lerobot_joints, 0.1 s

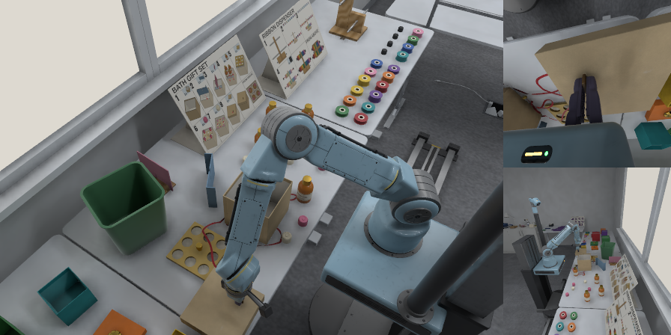R joints -29 51 36 111 -61 41 85, 336 396 86, -1 1 -100, -4 100 1, 4. Torso joints 583. Base. Camera 101 717 1093, 34 -55 -76, -85 -53 1
{"j1.pos": -28.9, "j2.pos": 51.1, "j3.pos": 36.5, "j4.pos": 110.6, "j5.pos": -61.3, "j6.pos": 41.4, "j7.pos": 85.4, "grip.pos": 5, "t1.pos": 583.2, "forward.pos": 0.0, "left.pos": 0.0, "turn_left.pos": 0.0}

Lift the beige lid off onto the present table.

{"j1.pos": -29.7, "j2.pos": 53.8, "j3.pos": 35.1, "j4.pos": 110.6, "j5.pos": -64.6, "j6.pos": 39.1, "j7.pos": 89.2, "grip.pos": 0, "t1.pos": 583.6, "forward.pos": 0.0, "left.pos": 0.0, "turn_left.pos": 0.0}
